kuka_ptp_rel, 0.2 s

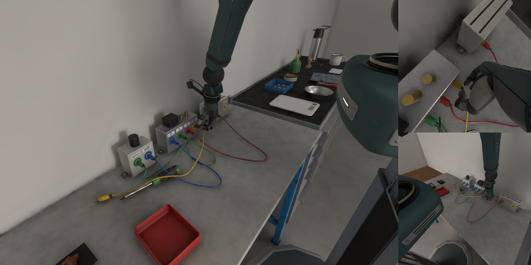R joints 21 65 96 15 87, 544 -150 43, 25 55 -80, -21 -77 -60, 7, tips 18 31 106, 18 63 107, 7 43 74. Torso joints 858. Base. Camera 248 514 504, 35 -76 -54, -91 -41 -2

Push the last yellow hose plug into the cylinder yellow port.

PTP_REL {A1 1.15, A2 -2.82, A3 2.33, A4 0.46, A5 0.10}
GRIP(12.5)
SET_thumb({thumb_x -0.9, thumb_y -4.2, thumb_z 0.0})
SET_index({index_x -1.0, index_y 3.3, index_z 0.2})
